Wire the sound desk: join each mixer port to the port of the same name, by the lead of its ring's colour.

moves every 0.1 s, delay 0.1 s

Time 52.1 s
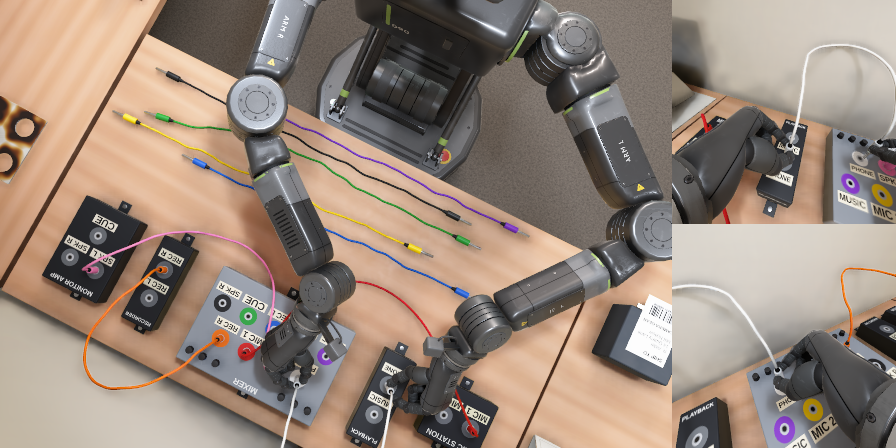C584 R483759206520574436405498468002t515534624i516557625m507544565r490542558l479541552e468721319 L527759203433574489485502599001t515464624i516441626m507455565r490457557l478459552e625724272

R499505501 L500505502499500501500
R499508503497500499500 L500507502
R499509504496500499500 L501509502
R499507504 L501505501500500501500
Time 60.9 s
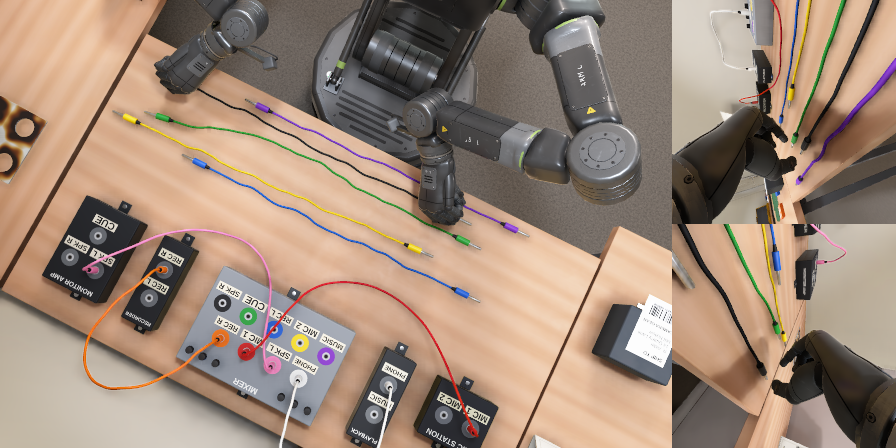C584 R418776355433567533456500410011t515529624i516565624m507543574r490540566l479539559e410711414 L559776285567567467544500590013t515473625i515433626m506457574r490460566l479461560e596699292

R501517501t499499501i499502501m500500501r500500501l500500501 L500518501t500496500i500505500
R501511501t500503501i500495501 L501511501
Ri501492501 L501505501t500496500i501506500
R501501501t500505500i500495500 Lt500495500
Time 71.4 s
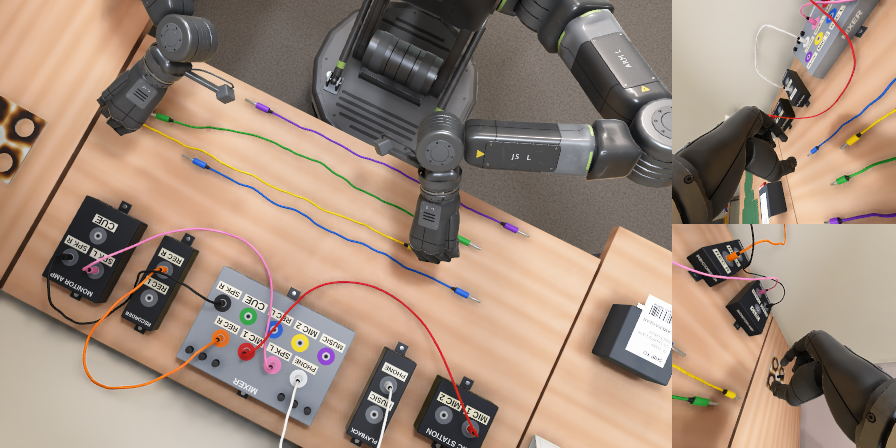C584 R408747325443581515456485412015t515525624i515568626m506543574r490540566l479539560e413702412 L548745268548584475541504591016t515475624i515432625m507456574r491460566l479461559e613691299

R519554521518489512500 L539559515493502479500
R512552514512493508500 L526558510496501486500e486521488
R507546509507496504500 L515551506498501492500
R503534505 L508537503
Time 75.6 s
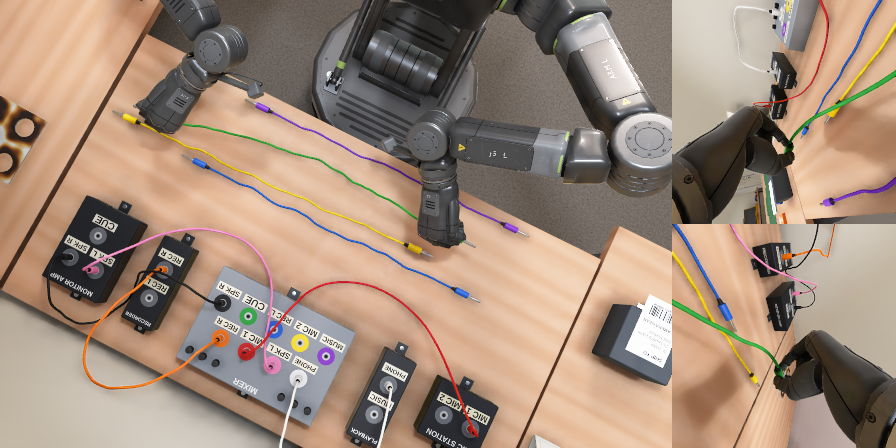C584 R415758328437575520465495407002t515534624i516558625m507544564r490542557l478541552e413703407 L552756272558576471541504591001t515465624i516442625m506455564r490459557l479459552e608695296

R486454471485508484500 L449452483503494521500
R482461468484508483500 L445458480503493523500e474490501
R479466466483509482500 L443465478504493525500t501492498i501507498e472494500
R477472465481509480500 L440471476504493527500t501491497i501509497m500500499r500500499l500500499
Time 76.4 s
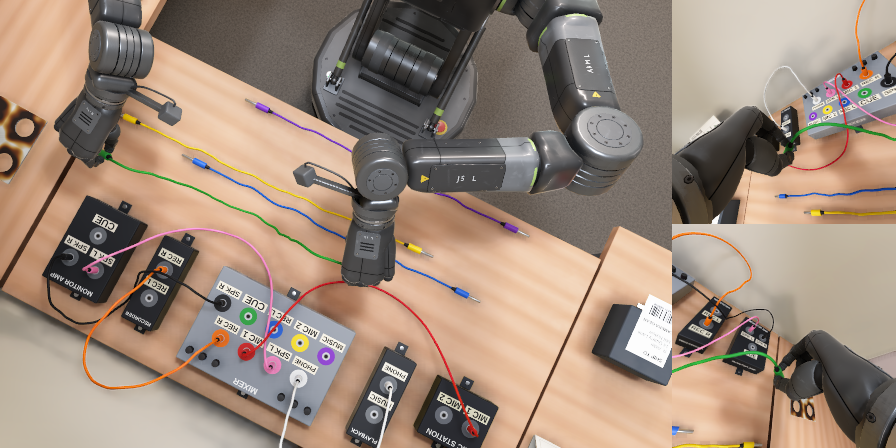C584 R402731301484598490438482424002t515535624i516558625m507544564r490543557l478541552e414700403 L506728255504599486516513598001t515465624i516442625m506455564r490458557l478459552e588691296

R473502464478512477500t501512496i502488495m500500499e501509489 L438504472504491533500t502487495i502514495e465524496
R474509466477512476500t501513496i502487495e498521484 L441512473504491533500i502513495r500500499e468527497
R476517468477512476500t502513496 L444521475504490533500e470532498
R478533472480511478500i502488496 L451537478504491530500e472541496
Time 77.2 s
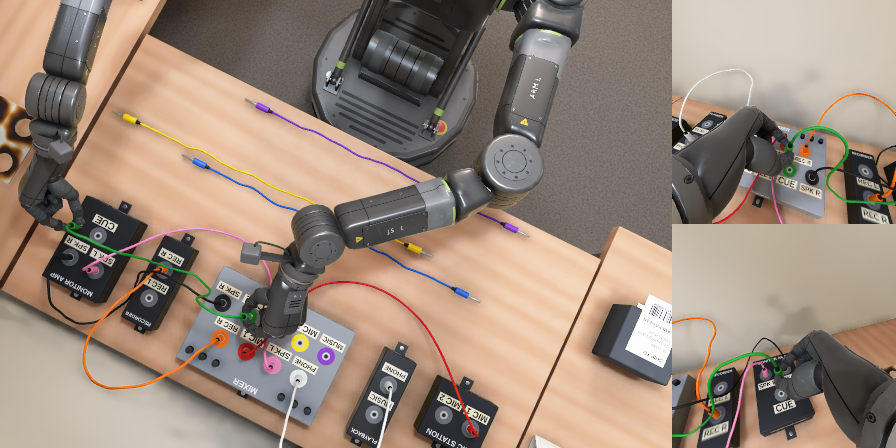C584 R385746275529576441413495451001t515535624i516557625m507545563r490543556l478542551e414716392 L462744235437577489486503599001t515465624i516443625m506455563r490457556l478458551e564714293

R501526500t501508497i501491497r500501499 L500531500t502489497i502511497
R502514501t501504498i501495498 L501517501t501493498i501507498
R502506501m500500501r500500501l501499501 L501507501t501495499i501506498m500500501r500500501l501501501
Rt501505499
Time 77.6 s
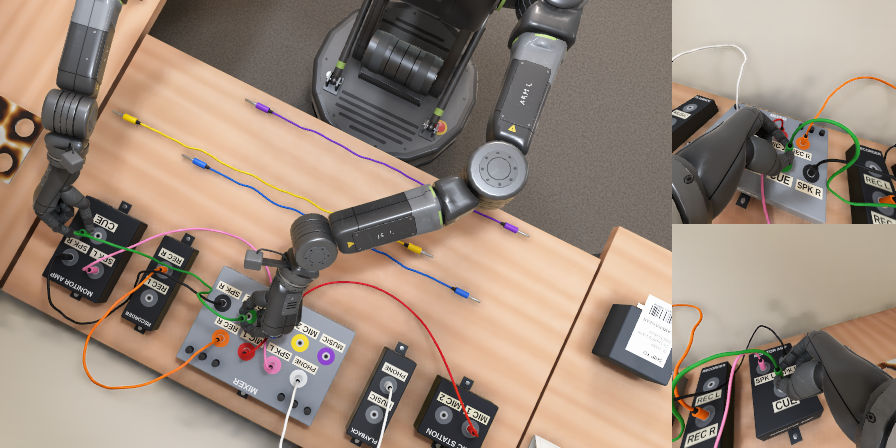C584 R384758273529574440412496452002t515535624i516558625m507545563r490543556l478542551e414721391 L460758234434574488485502599001t515465624i516442626m506455563r490457556l478458551e563721293

Rm500499502 Li501506498m500500502r500501502
L502499501t501493498l500500501
hold
hold
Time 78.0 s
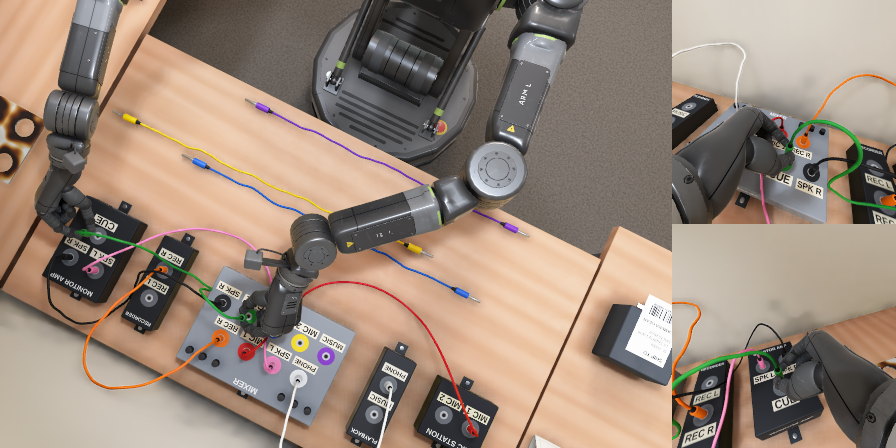C584 R384759274529575440412496452002t515534624i516558625m507544565r490543557l478541552e414722391 L460758234434574488485502599001t515465624i516442625m506456565r490458557l478459552e563722293

L502499501
R503498500 L503499501
hold
hold
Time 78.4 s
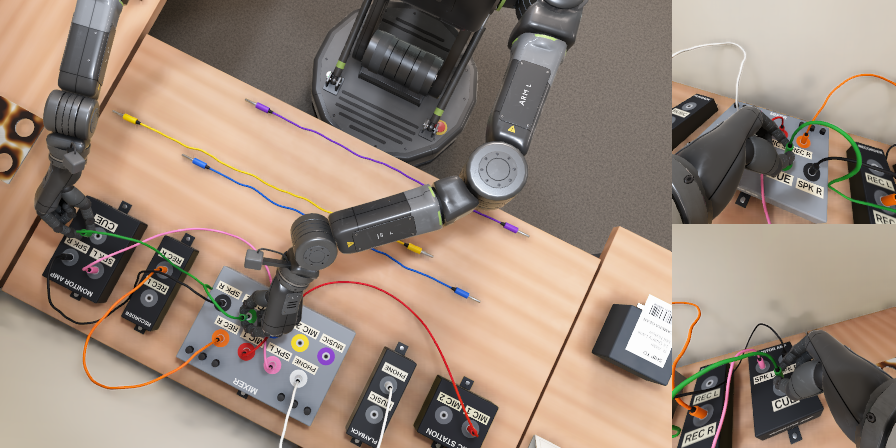C584 R385759274529575440412496452002t515534624i516558625m507544565r490543557l478541552e414722391 L460759234434574488485502599001t515465624i516442625m506455565r490458558l478459552e563722293

R502498501
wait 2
R503500501 L502500501
R504502501500500499500 L502502501
R503505501 L502505501
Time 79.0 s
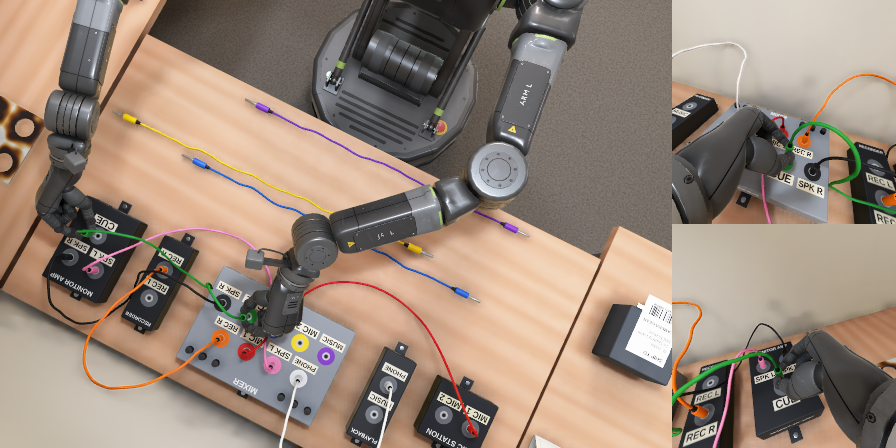C584 R385759274529575440412495452002t515534624i516558625m507544565r490543557l478541552e414721391 L461759234434574488485502599001t515465624i516442625m506455565r490458558l478459552e563722293

R501506500500500498500 L502506500501500500500
R500507500500500497500 L501507500502500500500
R500508500499500496500 L501508499502500500500
R501506501
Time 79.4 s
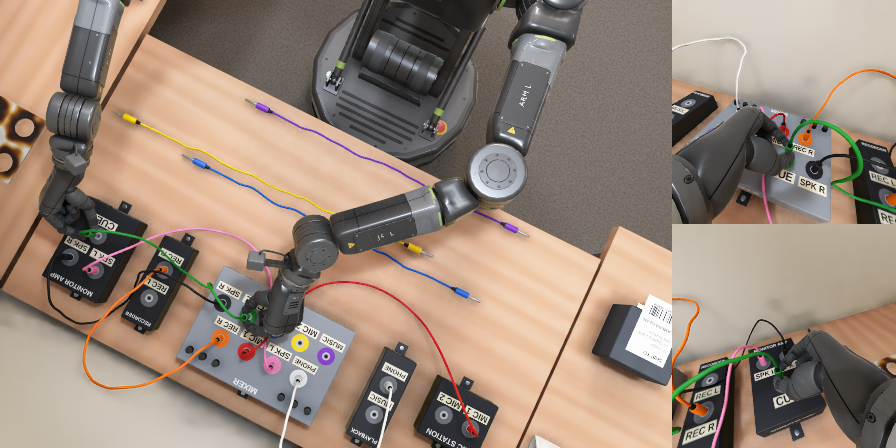C584 R385761273531574440412498452002t515534624i516558625m507544565r490543557l478541552e414723391 L461761234434575489485501599001t515465624i516442625m506455565r490458558l478459552e563723293

L502502501
hold
hold
hold
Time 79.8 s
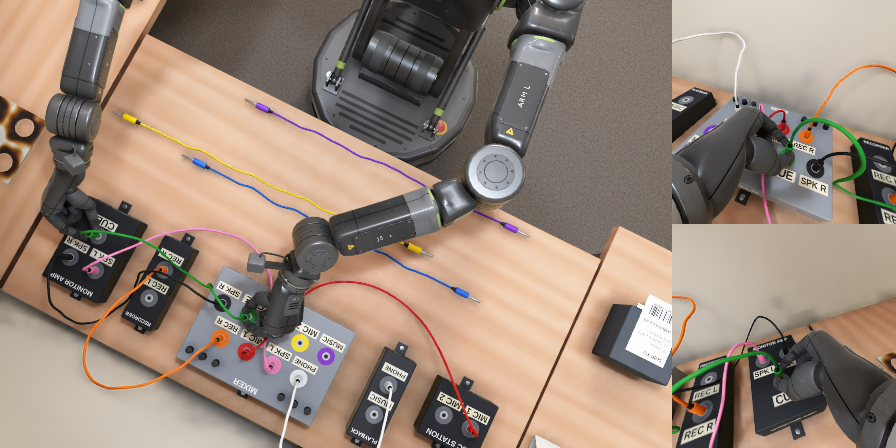C584 R385763273533573439412500452002t515534624i516558625m507544565r490543557l478541552e414724391 L461763234434575490485500599001t515465624i516442625m506455565r490458558l478459552e563724293

R501501501500500499500 L501502500
R500505501501500498500t501510497i501492497 L501506500t501490497i502510497
R500511500501500498500t502513496i502489496m500501499 L501511501501500500500t501487496i502513495m500500499r500499499
R501515500t501513496r500500499 L501515501t501486495i502515494l501500499
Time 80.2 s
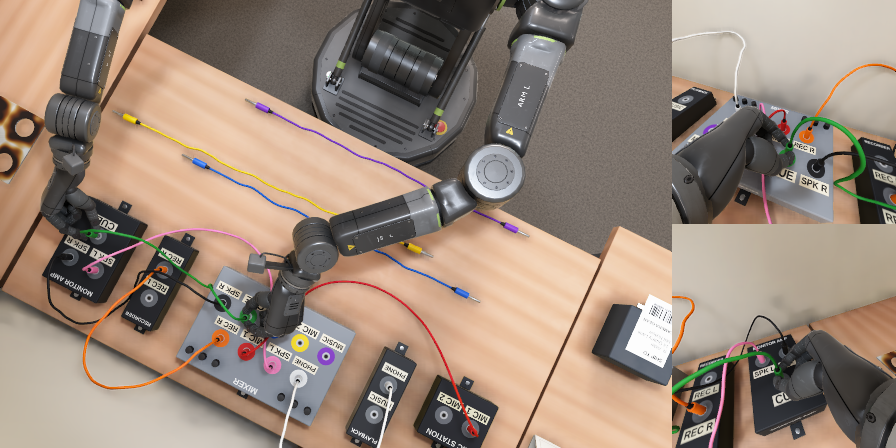C584 R385764274534572440412501452002t515534624i516558625m507544565r490543557l478541552e414725390 L461764234434575490485500599001t516465624i516442625m506455565r490458558l478459552e563725293

R502517499500500499500t501515495i502486495m500501498l500501499 L500517500t501483494i502517493
R502518500t501518493i503483493 L499519500t501480493i503519492m500500499r500500499
R502519499t501520492i503480492 L499518500t501477491i504522490
R502515499t501523490i503478490 L499515500t502475489i505524488
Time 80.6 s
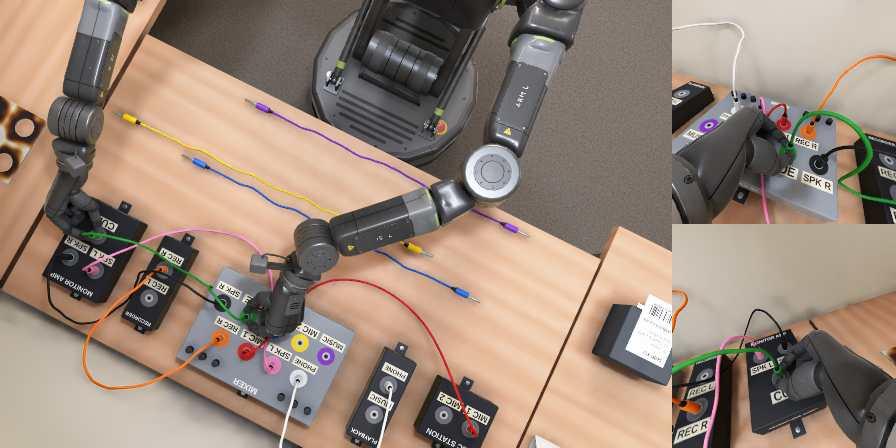C584 R385769274535571439412502452001t516536624i517557625m507545563r490543556l478542551e415727389 L461768234434574490485500599000t516464624i516443625m506455564r490457557l479459551e562728293

Rt501525489i503475488 L499515500t502472488i505527487
R502514498t501526488i504474487
Rt500525489
Rt501526489i503473487 L498514500
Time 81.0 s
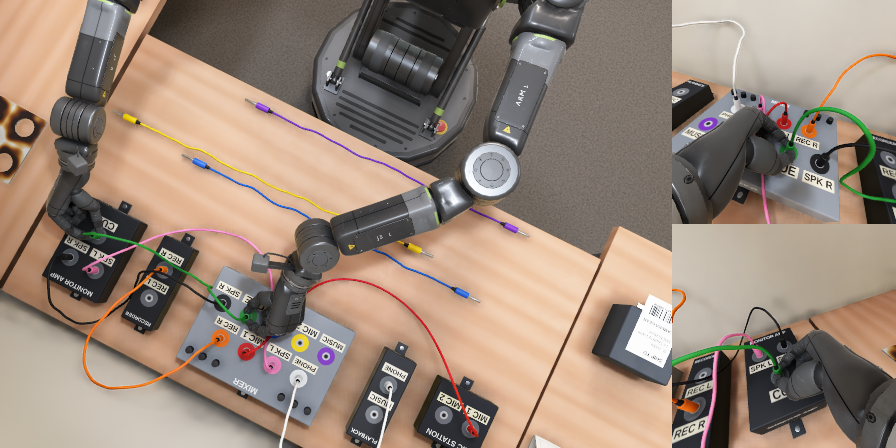C584 R385769274534571438412501452000t517536623i517557625m507545563r490543556l478542551e415728389 L461769234433574490485500599000t518464624i517443625m506455563r490457556l479459551e562729294

hold
R502511498t500514495i501486495 L498511500t500476490i503524489
R502506498t500500499i499500500 L498507500t499489495i501511495m500499503r500501504l501501502
R502502498t500499500i500501500 L498503500t498505500i499495500m500501505l501502506e498496500
R502498498t500499500i501501500 L498499500t497510501i498489501m500501509r500502505l501502507
R502494499t500499500i501502500 L499496500t498511501i498488501r500501503l500501505
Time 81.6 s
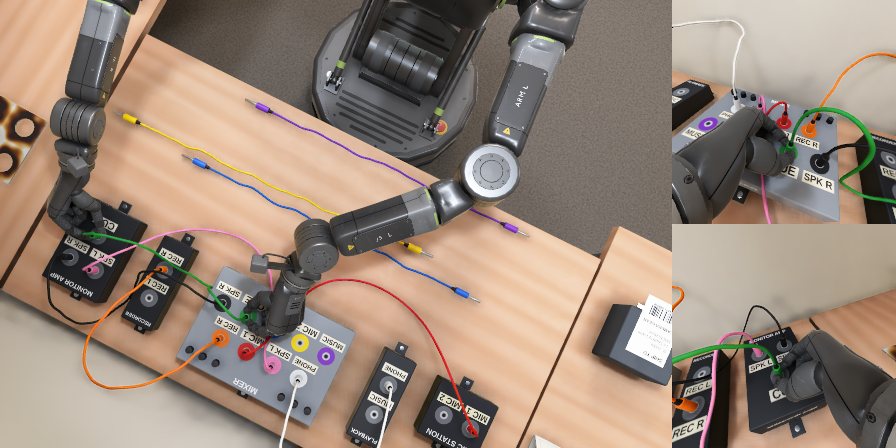C584 R385770273535572440412502452003t518534623i516558625m507545563r490543556l478542551e415728389 L461769234434574490485500599001t517465623i517442625m506455566r490458559l479460554e562728293

Rt500499500i500504500 Lt498510501m500500506
R502490503t499494500i499507500m500499504r500499502l501498502 L505491502t499503500i499498500r500500502l500500502
R500486506t499493500i499507500m500499506r500497504l500499503 L508486502m500500503l500500502
R499476511m499500506r500498506l501498506 L515475502t500498500r500500502l500500501
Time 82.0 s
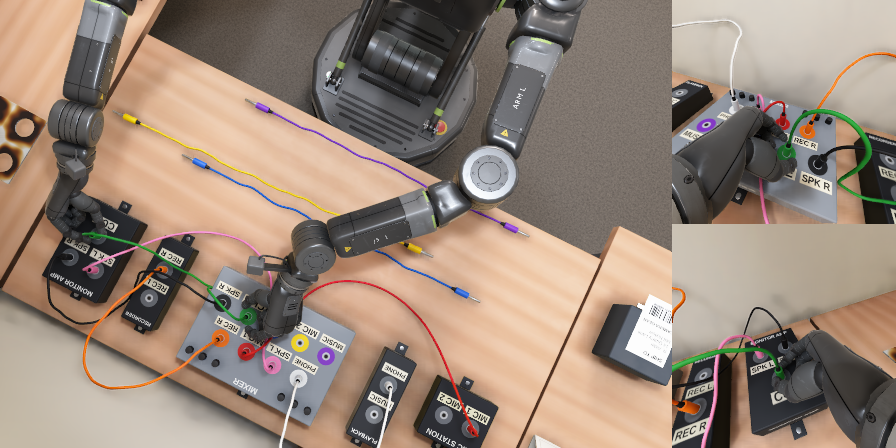C584 R385768273535572440412503452008t517531624i517562625m507545564r490542557l478541551e414727389 L460768234434575491485499599017t515476625i515431626m506457574r490459563l479461559e562727293

R500464517t499498500i499503500m499500506 L525462503i500501500r500500502
R505454521503499504500m500499505l500500503 L537451504499502496500e535470491
R513450523509496509500m500499504r500500502l500500502 L547447506498504488500m500500499e535463494
R521454522515493515500m500500502r500500502l500500502 L554451507496506479500e533460499
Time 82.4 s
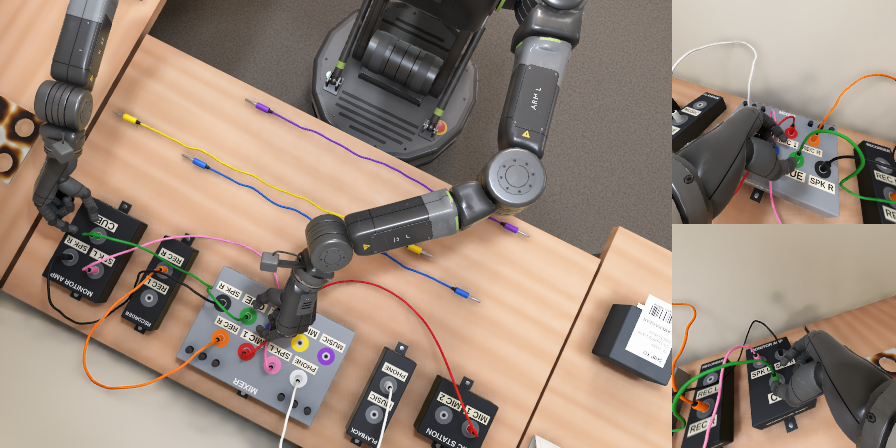C584 R384756279534573441412502452016t516526624i516568625m506544572r490540563l479540557e412722396 L469755235435576490486500599015t515474625i515432626m506457576r490459565l479461560e572720290

R527461522520491520500m500500501r500500502 L558458507496508473500e529463502
R532469520522490523500m500500501r500500502 L560467507495510470500e527466504
R535476519524490524500 L562474507495510468500e526468506
R538482517524490524500 L562481507495510467500
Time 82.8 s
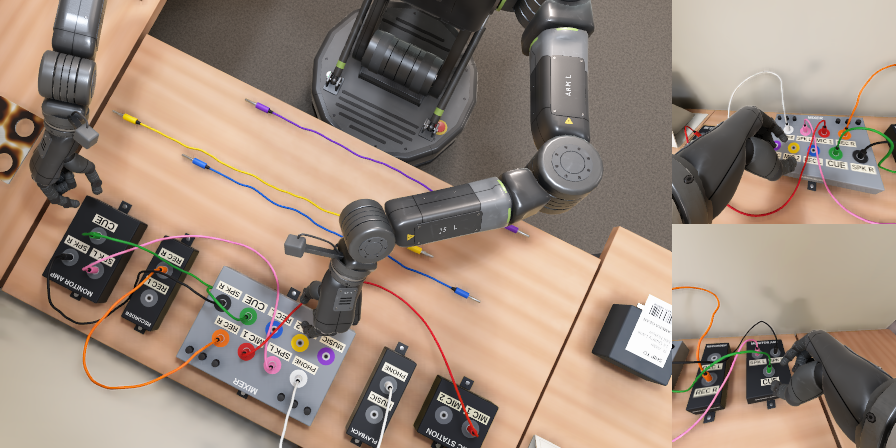C584 R393741288518591462418493443015t515526624i515568625m506543574r490540565l478540559e413710399 L491739238461592491496509600015t515474625i515432626m506457575r490459566l479461560e585705291

R540488517524490524500 L562488508495510466500
R542496517524489524500 L563496508495510466500
R542502517524490524500e513477484 L564502508495510467500
R543509516524490523500 L564510508495510467500e529492506
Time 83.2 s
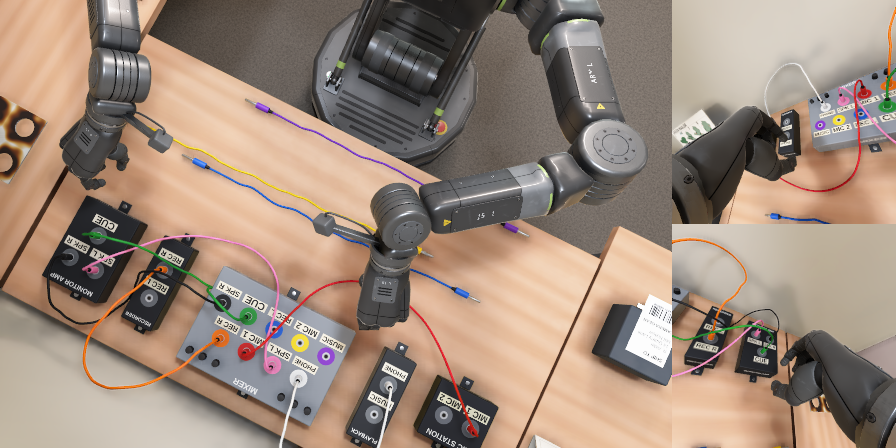C584 R406737297489599493431488429015t515526624i515568625m506543574r490540566l478540559e416700396 L516734241503599487514513598015t515474625i515432626m506457575r490459566l479461560e596696293

R544516516524490524500 L564518508494510467500e529495506
R543526516523490523500 L562528508494509468500e527499505
R540535516522490522500 L558539508495509470500
R534545514520492519500 L550549507496508473500
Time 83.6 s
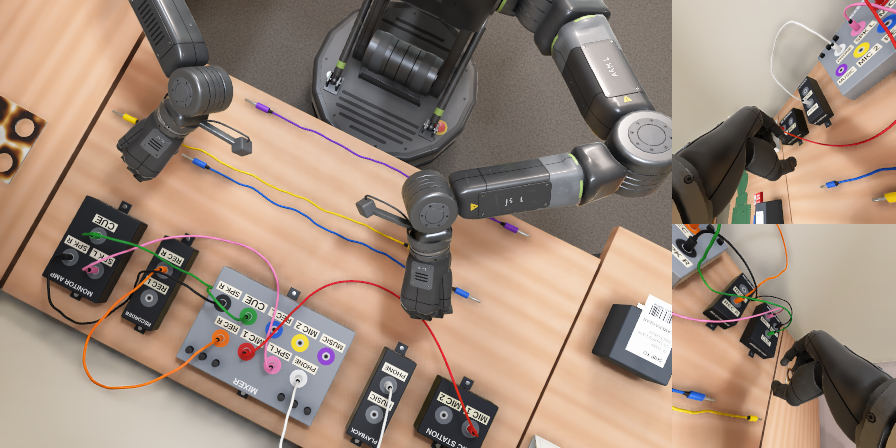C584 R421743304457588519445491417015t515526624i515568625m506543574r490540566l478540559e422693387 L542740244542588477532510594015t515474625i515432626m506457575r490459566l479461560e608694296

R528554511517493516500 L541558506497507477500
R520556508512495512500 L529560505497505483500e503522493
R512552506507497507500 L518556504498503490500
R506541504503499503500 L509543503499501495500
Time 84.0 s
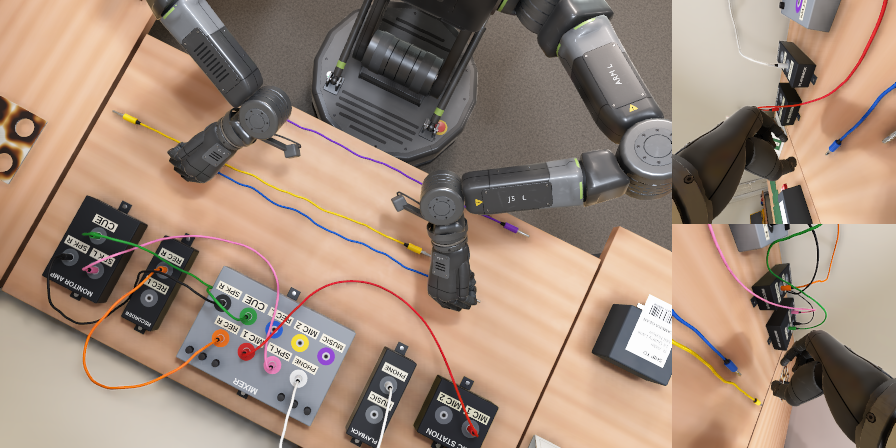C584 R432761309436570532455499411015t515526624i515568625m506543574r490540566l478540559e429697374 L560761246564570468543502590015t515474625i515432626m506457575r490459566l479461560e614701295

R502528503 L503530502
R501515501 L500516501
R500506501 L500506501
hold
